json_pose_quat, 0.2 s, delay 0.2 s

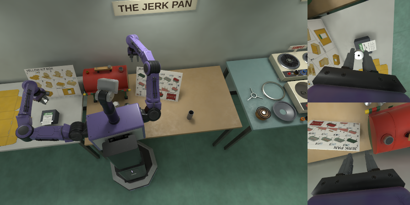R 606 -242 408, 0 0 -100, 21 98 0, 38. L 457 514 327, 0 0 -100, -82 57 0, 27. Base. Camera -457 -107 1591, 47 -13 -88, -27 -96 0
{"right": {"position": [0.606, -0.242, 0.408], "rotation": [0.002, -0.103, -0.995, -0.002], "gripper": 0.038}, "left": {"position": [0.457, 0.514, 0.327], "rotation": [0.002, 0.464, -0.886, 0.000], "gripper": 0.027}, "base": [0.000, 0.000, 0.000]}

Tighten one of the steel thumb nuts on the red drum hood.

{"right": {"position": [0.606, -0.243, 0.407]}, "left": {"position": [0.457, 0.513, 0.327], "rotation": [0.001, 0.464, -0.886, 0.000], "gripper": 0.000}, "base": [0.002, 0.000, -0.197]}
